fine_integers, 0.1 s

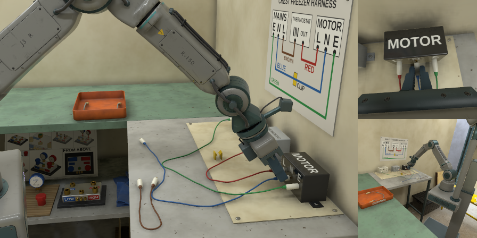R 715 -192 47, 52 -15 -84, -26 -97 1, 10. Camera 206 -810 444, 36 87 -33, 92 -39 0
71464,-19156,4676,29169,-3846,8491,1016

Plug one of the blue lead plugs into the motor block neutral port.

72407,-19435,4660,29097,-3849,8653,0
